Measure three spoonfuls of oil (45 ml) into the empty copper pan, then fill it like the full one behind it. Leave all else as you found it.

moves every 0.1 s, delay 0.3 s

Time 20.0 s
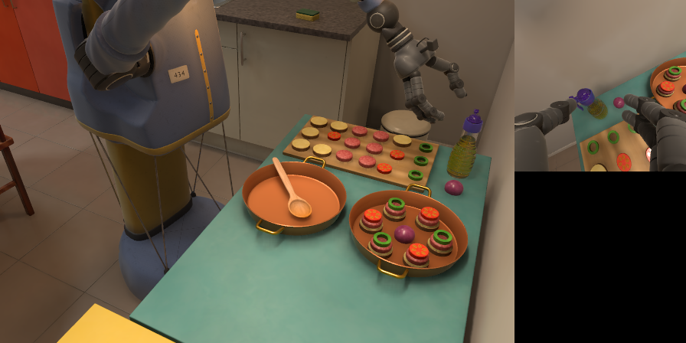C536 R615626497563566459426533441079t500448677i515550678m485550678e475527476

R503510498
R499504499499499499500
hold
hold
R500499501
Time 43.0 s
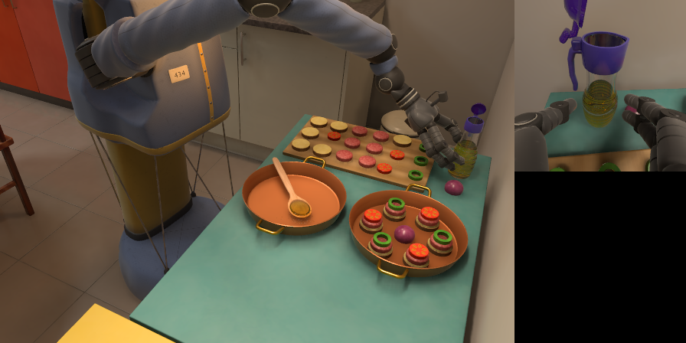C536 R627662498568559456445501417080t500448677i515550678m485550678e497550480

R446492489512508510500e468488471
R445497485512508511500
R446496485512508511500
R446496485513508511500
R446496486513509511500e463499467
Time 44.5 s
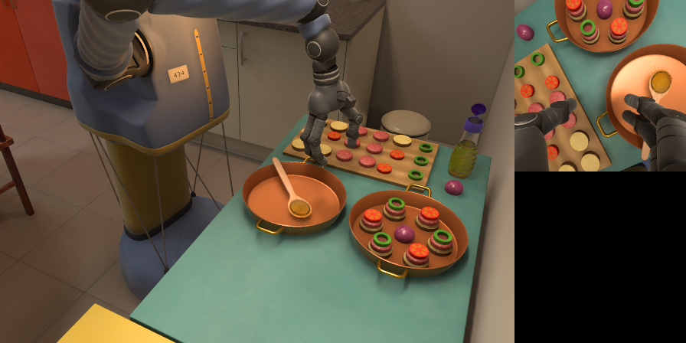C536 R541651484517598491414511451080t500448677i515550678m485550678e437540436

R466509491509506509500e476502493
R481515495507505508500e491509492
R492518498505504506500e503513493
R498515500503502504500
R499507501
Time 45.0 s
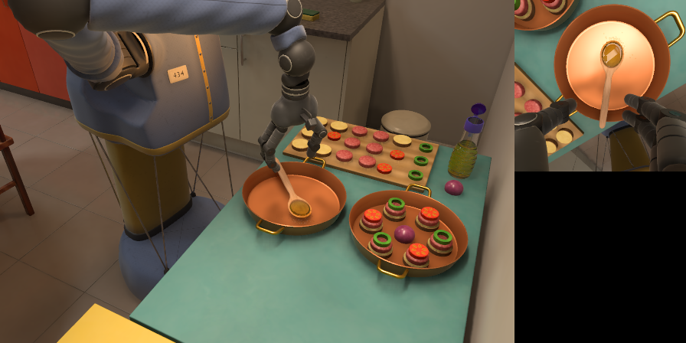C536 R515653477501599511407504465080t500448677i515550678m485550678e416543426

hold
hold
hold
hold
R500504502t500509500i500492500m500492500
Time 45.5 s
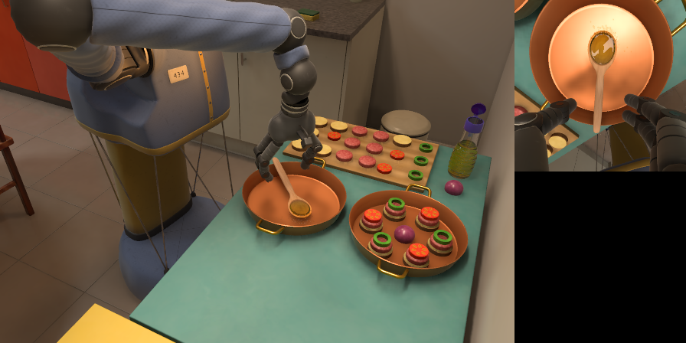C536 R513659476495599516405500468080t500448677i515550678m485550678e417547424

R499508504t500512500i500488500m500488500
R498513505t500512500i500488500m500488500
R498515505t500512500i500488500m500488500
R499514505t500512500i500488500m500488500
R499511504t500504500i500497500m500497500
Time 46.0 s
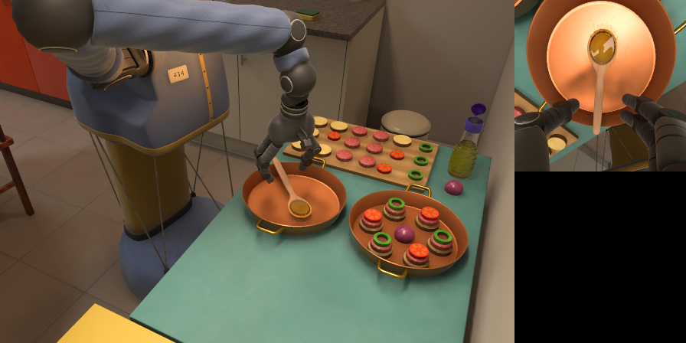C536 R513661476495599516405500468066t500455677i515544678m485544678e418548424

R499508503t500505499i500496499m500496499
R499506502t500503500i500496500m500496500
R500503502t500505500i500495500m500495500
Ri500496500m500496500
Rt500505499i500496499m500496499
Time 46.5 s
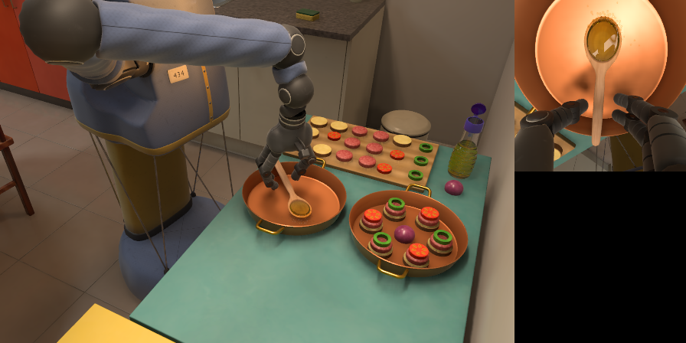C536 R512669478495599516405500468039t500469676i515531678m485531678e421553422

Rt500501500i500498500m500499500
Rt500503500i500497500m500497500
Rt500504501i500496501m500496501
Ri500496500
Rt500505500i500495500m500495500
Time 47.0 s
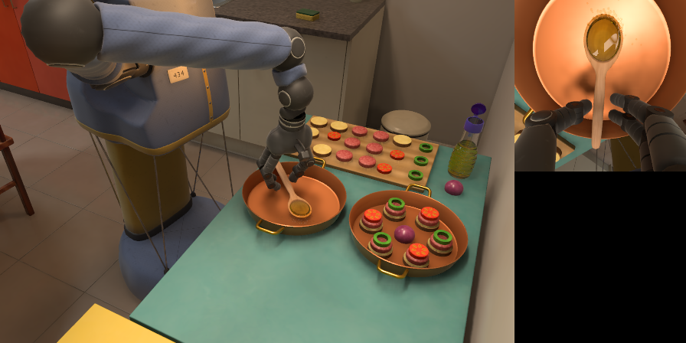C536 R512670478495599516405500468028t500475676i515525678m485525678e421553422

Rt500506500i500495500m500494500
Rt500505500i500495500m500494500
Rt500500499i500495500m500499500
Rt500504498i500498499m500497498
Rt500510496i500495498m500493497
